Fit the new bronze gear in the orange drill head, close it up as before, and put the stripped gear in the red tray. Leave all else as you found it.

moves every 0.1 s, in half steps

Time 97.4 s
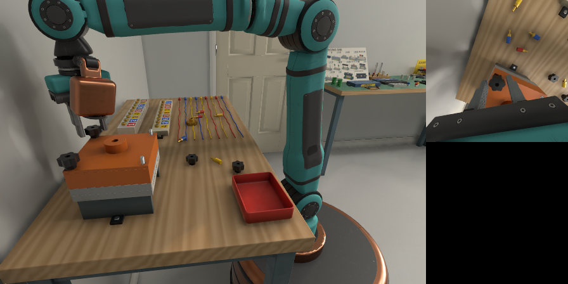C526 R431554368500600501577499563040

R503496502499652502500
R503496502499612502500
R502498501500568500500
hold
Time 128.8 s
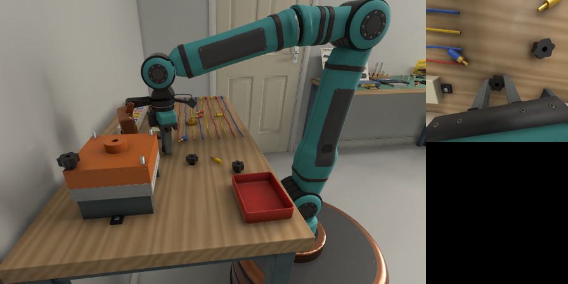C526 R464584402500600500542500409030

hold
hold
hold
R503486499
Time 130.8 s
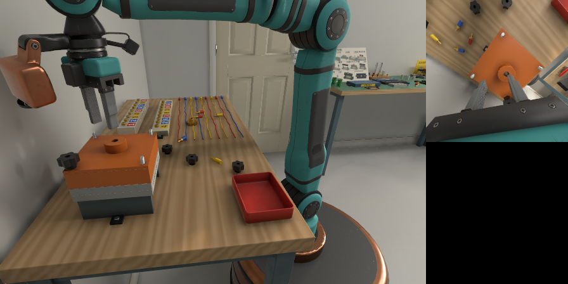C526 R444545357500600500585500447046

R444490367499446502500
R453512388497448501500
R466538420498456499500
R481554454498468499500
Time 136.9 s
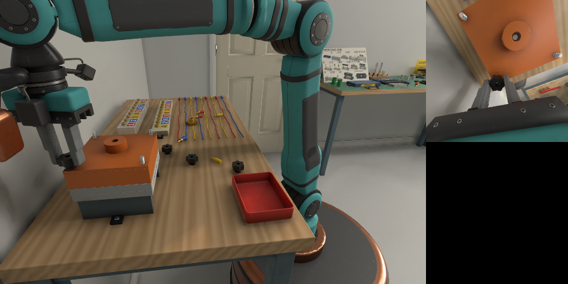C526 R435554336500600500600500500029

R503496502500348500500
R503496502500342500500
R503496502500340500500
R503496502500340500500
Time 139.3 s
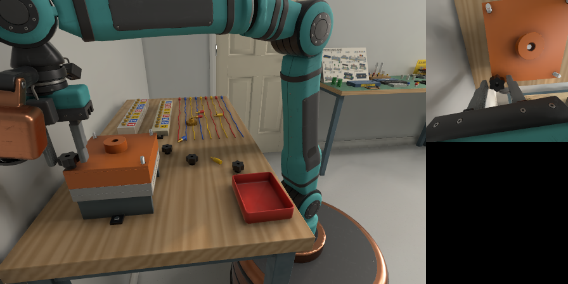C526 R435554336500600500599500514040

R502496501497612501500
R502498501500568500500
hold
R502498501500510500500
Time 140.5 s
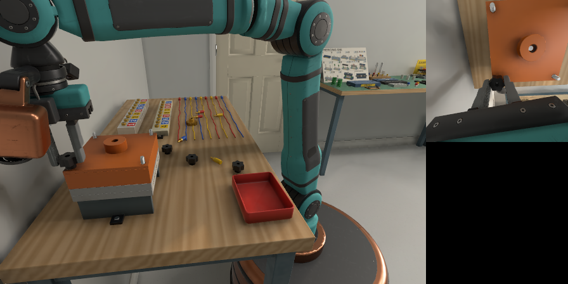C526 R435554336500600500592500539029

R503496502500340500500
R503496502500340500500
R503496502500340500500
R503496502500340500500
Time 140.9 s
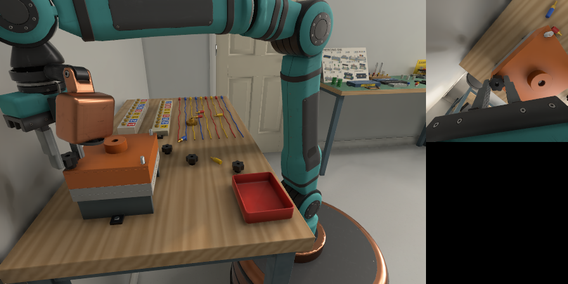C526 R435554336500600500533500595029

R503496502500348500500
R503496502500388500500
R503496502500434500500
hold
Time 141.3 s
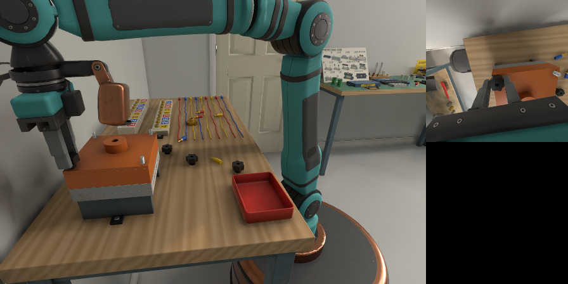C526 R435554336500600500478500597029

R503496502500490500500
hold
hold
hold
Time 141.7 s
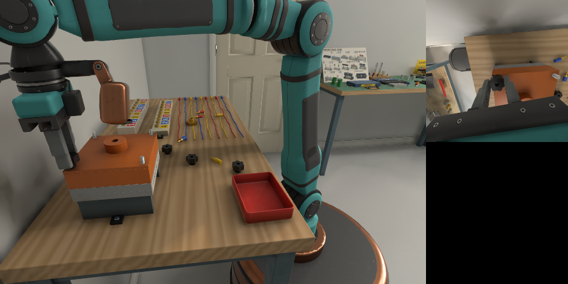C526 R435554336500600500473500596029

R503496502500548500511
R503496502500594500500
R503496502500636500500
R502498501500652500500
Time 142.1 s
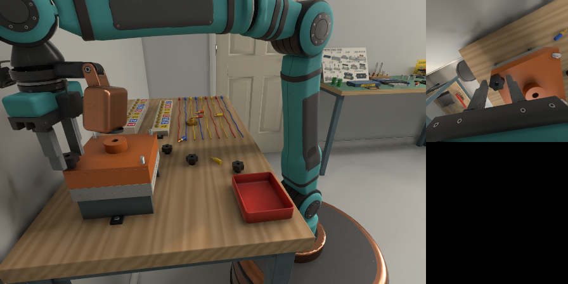C526 R435554336500600500518500598040

R502498501500656500500
R502498501499658502500
R503496502499660502500
R503496502499660502500
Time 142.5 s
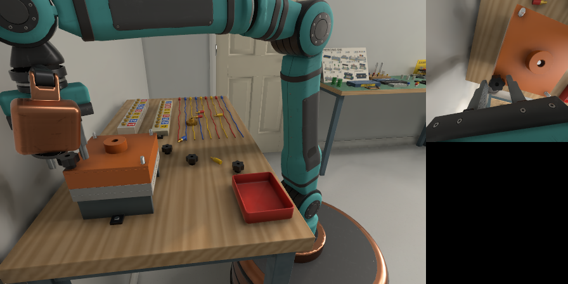C526 R435554336500600500585500553040

R503496502499660502500
R502498501500652500500
R501498503500612500500
R502498501500566500500
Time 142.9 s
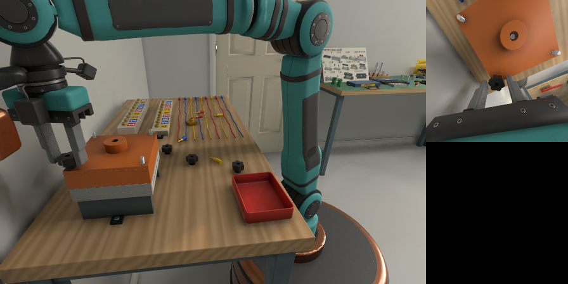C526 R435554336500600500598500482040

R503496502499528502500
R503496502
hold
hold
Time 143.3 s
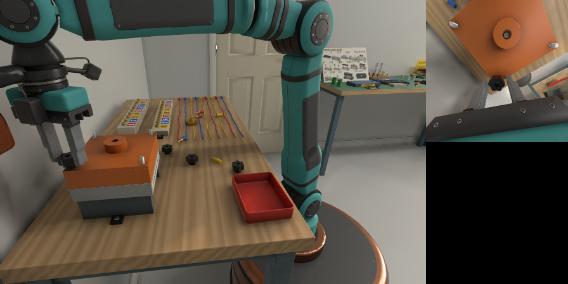C526 R435554336500600500597500475040

R502498501500454500460
R502496501500408500500
R503496502500366500500
R503496502500348500500
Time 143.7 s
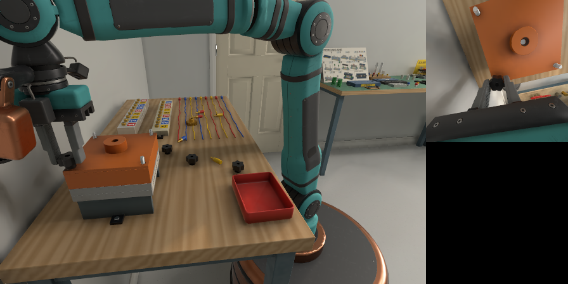C526 R435554336499600500598501519029

R503496502500342500500
R503496502500340500500
R503496502500340500500
R503496502500340500500
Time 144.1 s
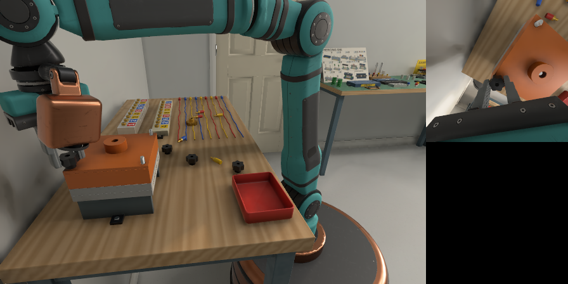C526 R435554336500600499552501586029

R503496502500340500500
R503496502502348501500
R503496502502388501500
R503496502502434501500
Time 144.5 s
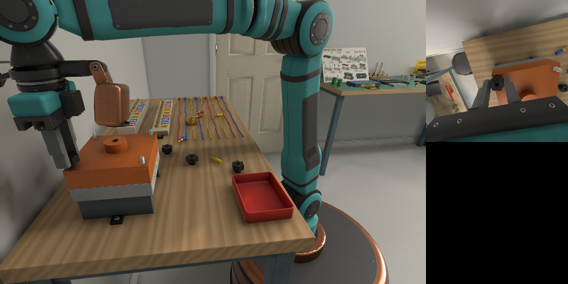C526 R435554336500600499481501598029

hold
R503496502500490500500
hold
hold
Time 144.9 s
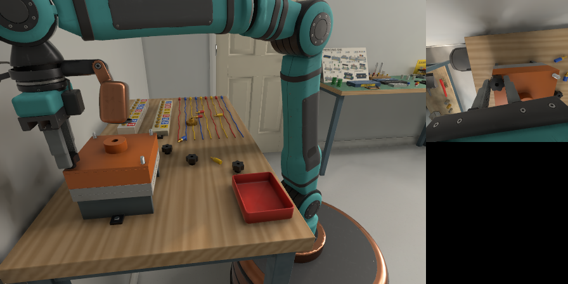C526 R435554336500600499473501596029

hold
R503496502502548501511
R503496502500594500500
R503496502500636500500
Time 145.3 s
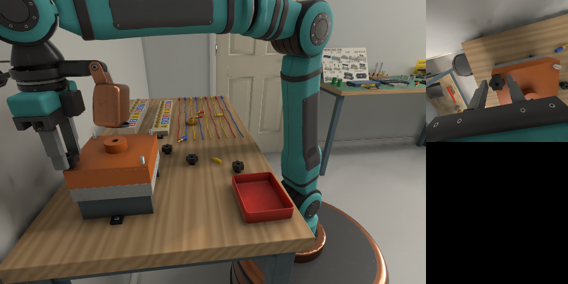C526 R435554336500600500498500600040

R502498501500652500500
R501498503500658500500
R502498501500658500500
R503498502500658500500
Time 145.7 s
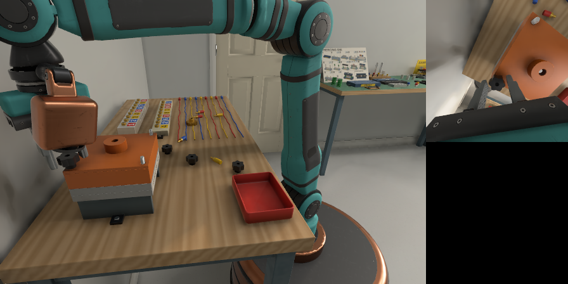C526 R435554336500600500572500570040

R503498502500658500500
R503498502499660502500
R501498503499652502500
R502496501499614502500
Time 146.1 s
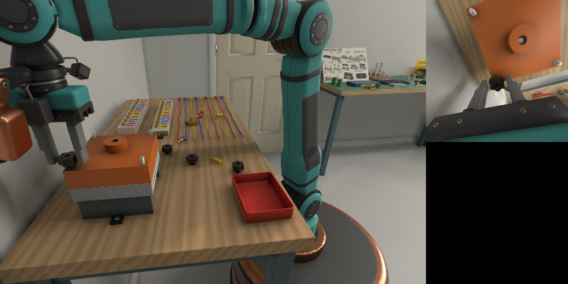C526 R435554336500600500600500495040

hold
hold
R503498502
R503498502500502500500
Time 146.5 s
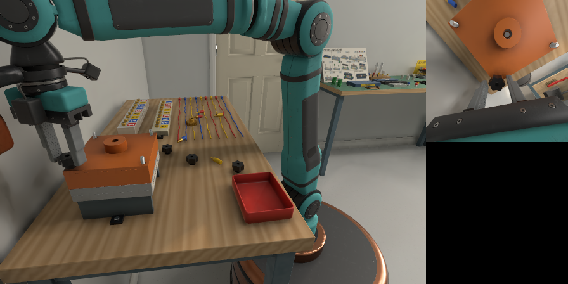C526 R435554336500600500597500475040

hold
hold
R501496503500454500460
R501496503500408500500
R501496503500366500500
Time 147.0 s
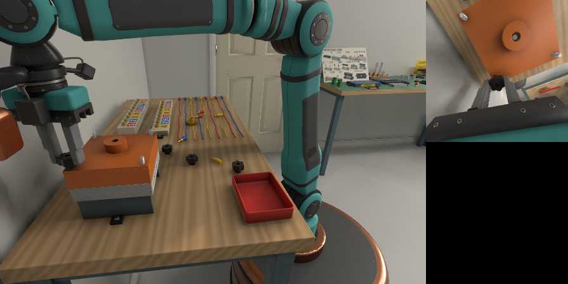C526 R435554336500600500600500500030

R502496501500348500500
R502496501500342500500
R502496501500340500500
R502496501500340500500
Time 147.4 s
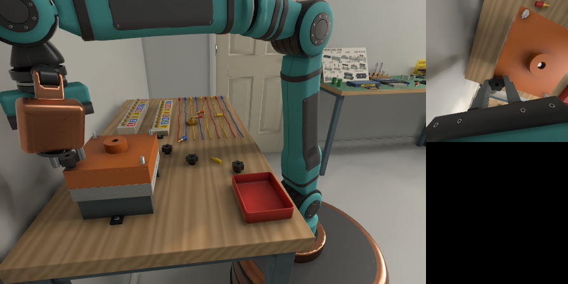C526 R435554336500600500568500573030

R501496503500340500500
R501496503500342500500
R501496503500348500500
R501496503500388500500
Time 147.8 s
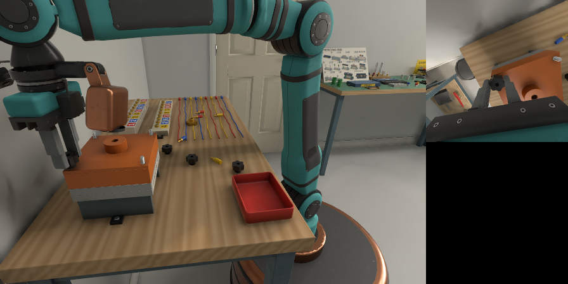C526 R435554336500600500503500600030

R501496503500432500500
hold
hold
hold
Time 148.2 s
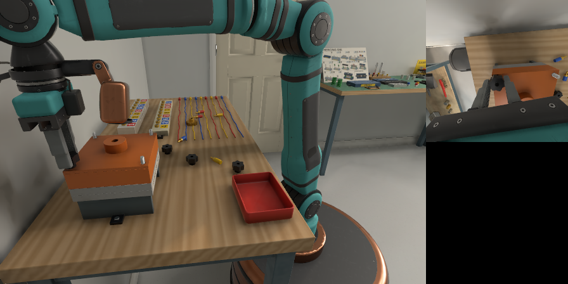C526 R435554336500600500473500596030

hold
R502496501
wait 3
R501496503500546500510
R501496503500590500500
R501496503500632500500
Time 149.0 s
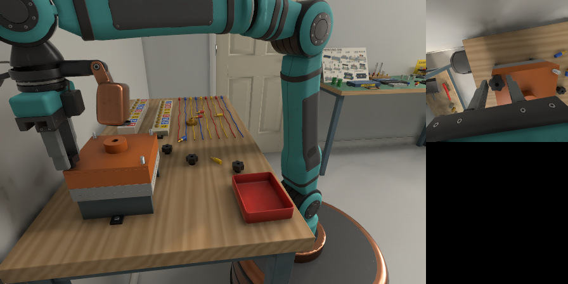C526 R435554336500600500481500598040

R503498502500648500500
R503498502499656502500
R503498502499658502500
R503496502499660502500
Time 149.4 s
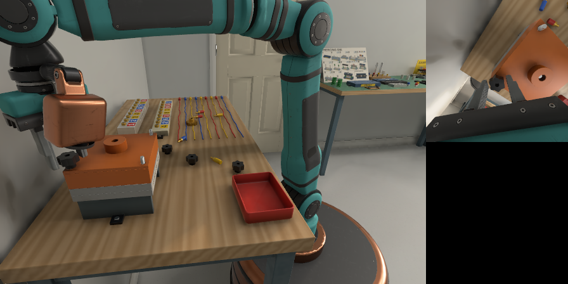C526 R435554336500600500563500578040

R502496501497660501500
R502496501498660499500
R502496501498654499500
R503498502500616500500
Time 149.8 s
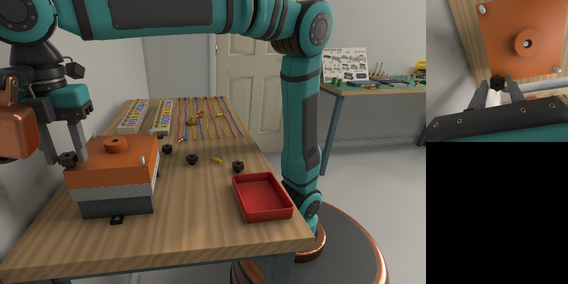C526 R435554336500600500600500506040

R503498502499572502500
hold
hold
R502496501500502500500
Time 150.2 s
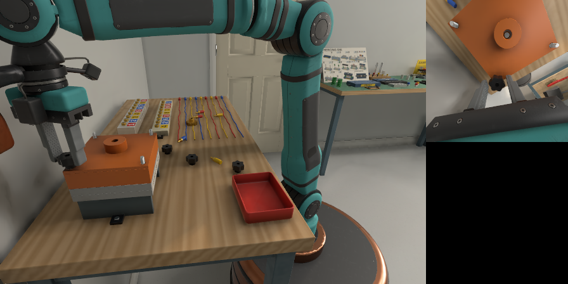C526 R435554336500600500597500475040

hold
hold
R503498502500452500460
R503496502500406500500
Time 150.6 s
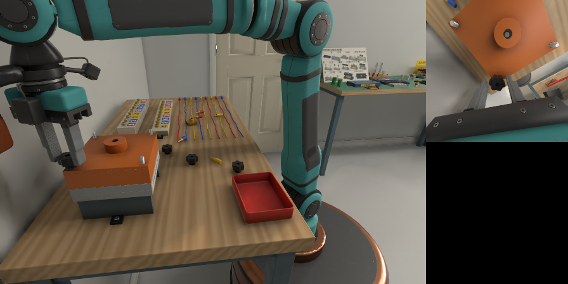C526 R435554336500600500597500478032

R503496502500366500500
R501496503500348500500
R502496501500344500500
R502496501500342500500
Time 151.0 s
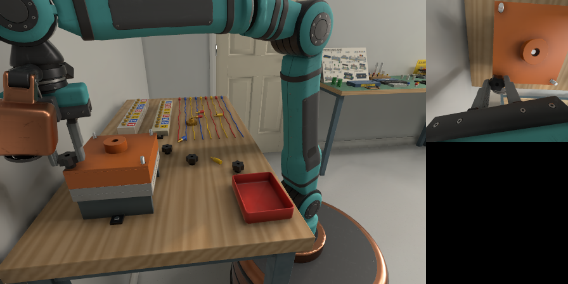C526 R435554336500600500588500548030

R502496501500340500500
R502496501500340500500
R502496501500340500500
R502496501500348500500
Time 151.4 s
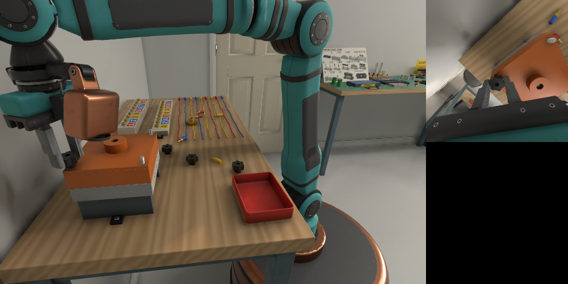C526 R435554336500600500523500597030

R502496501500388500500
R502496501500432500500
hold
hold
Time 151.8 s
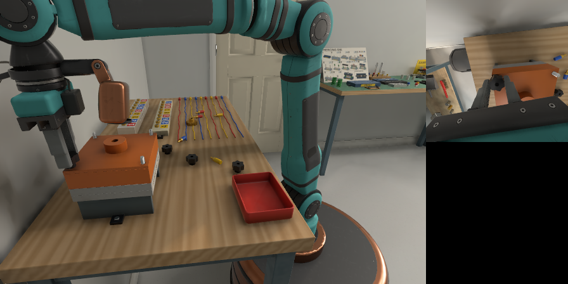C526 R435554336500600500474500597030

hold
hold
R502496501499548502510
R502496501499594502500
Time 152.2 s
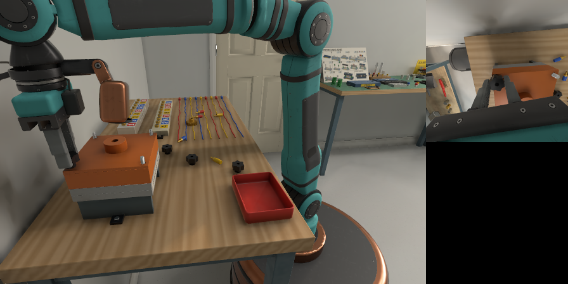C526 R435554336500600500476500597036

R502498501500636500500
R503498502500652500500
R503498502500658500500
R503496502500658500500
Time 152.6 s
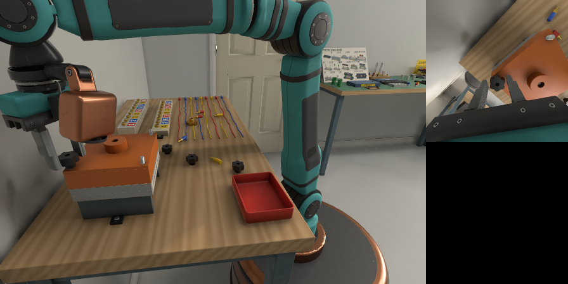C526 R435554336500600500547500588040

R503496502499658502500
R501496503499658502500
R501498503499660502500
R502498501499652502500
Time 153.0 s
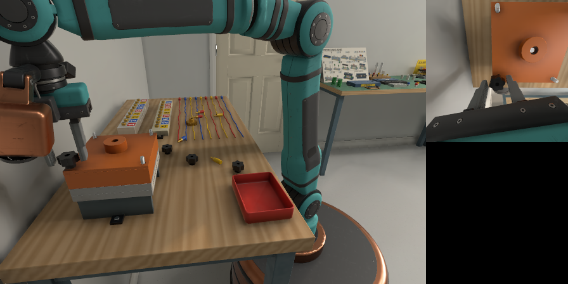C526 R435554336500600500594500535040

R503498502498614499500
hold
hold
R502496501499510502500
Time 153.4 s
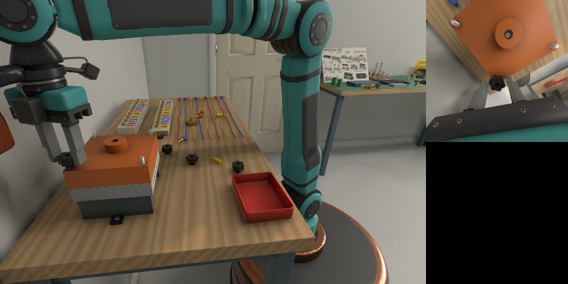C526 R435554336501600500597499476040

R502496501
hold
hold
R503498502500452500460
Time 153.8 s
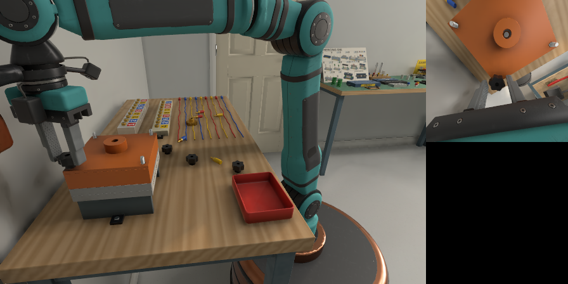C526 R435553336500600500597500474040

R503498502500406500500
R503498502500364500500
R502496501500348500500
R502496501500344500500
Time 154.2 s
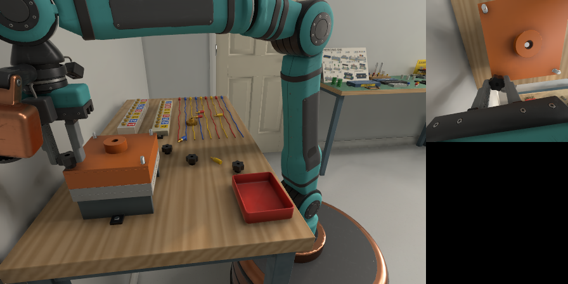C526 R435553336500600499596500529030

R502496501502342501500
R502496501502340501500
R501496503502340501500
R501496503500340500500
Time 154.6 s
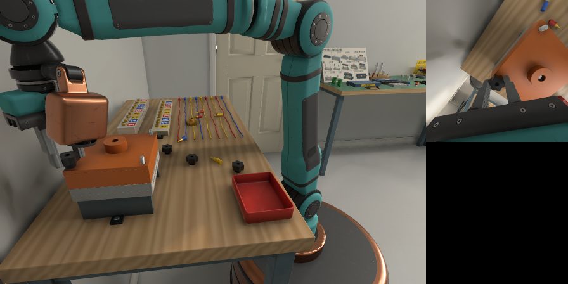C526 R435553336500600500542500591030

R501496503500348500500
R502496501500388500500
R502498501502432501500
hold
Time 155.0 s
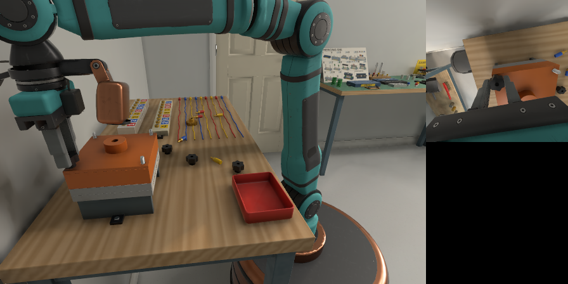C526 R435553336500600500478500597030

hold
hold
hold
R502498501500546500510
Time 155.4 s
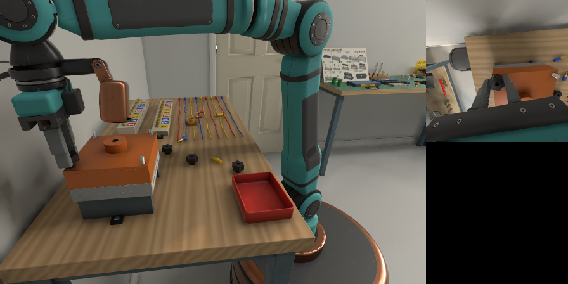C526 R435553336500600500473500596030

R502498501500594500500
R502498501500636500500
R502496504500652500500
R502496504499656502500
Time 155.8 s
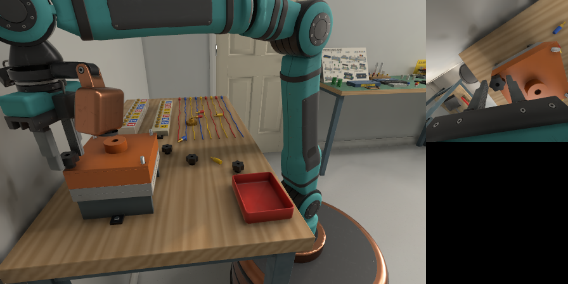C526 R435554336500600500528500596040

R502496504499658502500
R503496502500660500500
R503498502500660500500
R502498501500660500500
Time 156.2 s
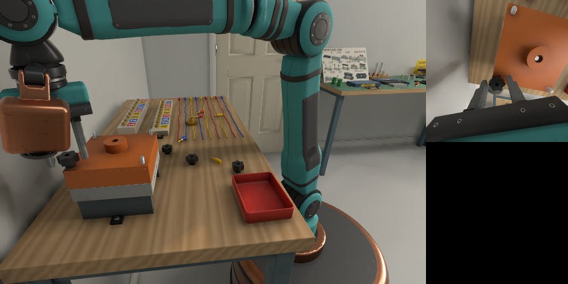C526 R435553336500600500585500553040

R502498501500652500500
R502496501499612502500
R503496502499568502500
hold
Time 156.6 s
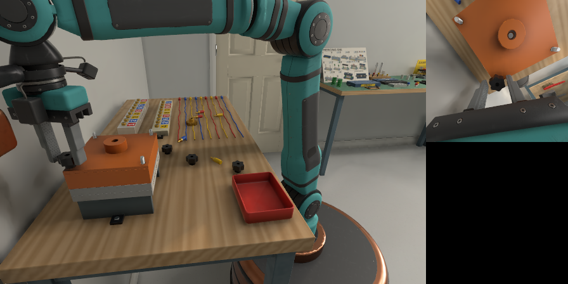C526 R435554336500600500598500479040

hold
R502498501500502500500
hold
R502498501500492500460
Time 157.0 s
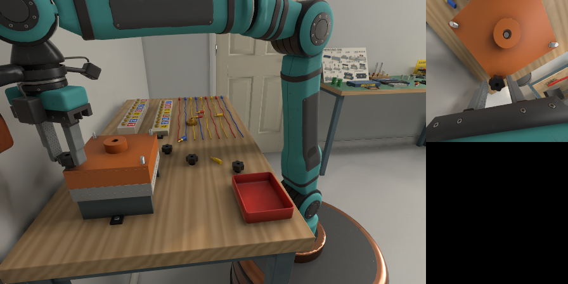C526 R435554336500600500597500475040

R502496501500452500500
R503496502500408500500
R503496502500370500500
R503496502500350500500
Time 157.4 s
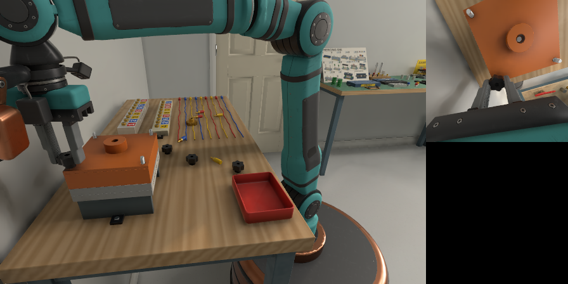C526 R435554336500600500600500500030

R502496501500344500500
R501496503500340500500
R501496503500340500500
R501496503500340500500
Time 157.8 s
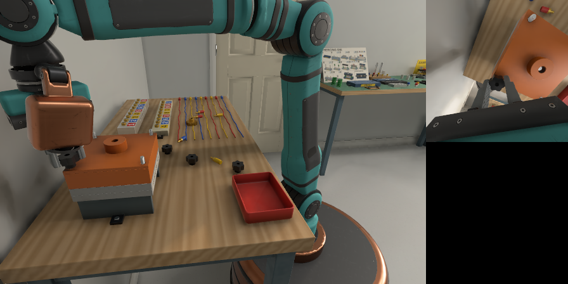C526 R435554336500600500560500580030

R501496503500340500500
R502496501500348500500
R502496501500388500500
R502496501500434500500
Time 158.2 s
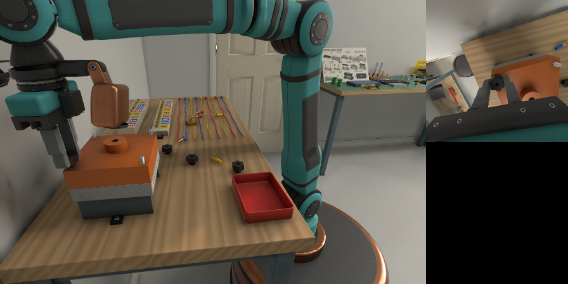C526 R435554336500600500486500599030

hold
R502496501500490500500
hold
hold
